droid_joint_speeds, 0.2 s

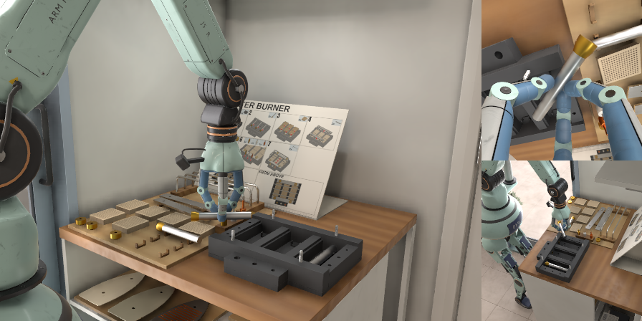R joints 4 21 117 1 35 -48, 416 -27 89, 0 1 -100, 73 68 0, 10, tips 0 -19 147, 7 7 144, -7 7 144. Torso joints 292. Base. Camera -246 -577 405, 77 59 -24, 61 -79 2

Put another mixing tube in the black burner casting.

[0.40, 0.19, -0.45, 0.11, 0.30, -1.85, 1.00, 0.000, 0.000, 0.000, 0.000, 0.000, 0.000, 0.000, 0.000, 0.000, 0.000, 0.000, 0.000, 0.00]
